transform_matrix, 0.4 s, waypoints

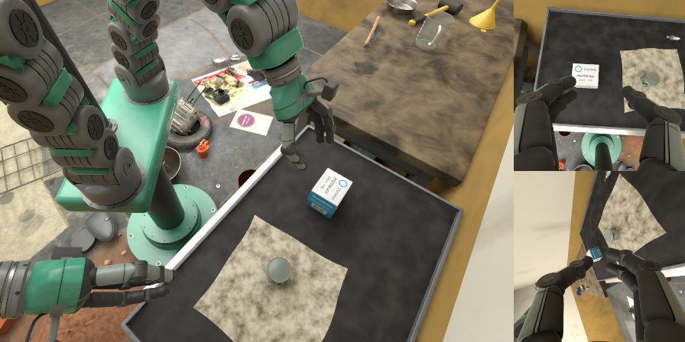R 342 -550 198, 84 18 -51, -50 -11 -86, 17, tips 0 -18 146, 12 17 147, -12 16 147. L 584 -307 203, 45 -32 -84, -58 -81 0, 66, tips 0 42 145, 12 -41 146, -12 -41 147. Camera 469 -631 606, 1 56 -83, 100 1 3
right matrix: 0.211 -0.498 0.841 0.342 -0.978 -0.108 0.181 -0.550 0.001 -0.860 -0.510 0.198; gripper: 0.017; thumb: 0.000 -0.018 0.146; index: 0.012 0.017 0.147; middle: -0.012 0.016 0.147
left matrix: 0.679 -0.583 0.446 0.584 -0.487 -0.812 -0.321 -0.307 0.550 0.001 -0.835 0.203; gripper: 0.066; thumb: 0.000 0.042 0.145; index: 0.012 -0.041 0.146; middle: -0.012 -0.041 0.147

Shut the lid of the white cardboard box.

right matrix: 0.210 -0.498 0.841 0.342 -0.978 -0.108 0.180 -0.549 0.001 -0.860 -0.510 0.198; index: 0.012 0.018 0.147; middle: -0.012 0.016 0.148
left matrix: 0.680 -0.583 0.444 0.584 -0.488 -0.812 -0.319 -0.306 0.546 0.000 -0.838 0.205; thumb: 0.000 0.043 0.145; index: 0.012 -0.041 0.147; middle: -0.012 -0.042 0.148
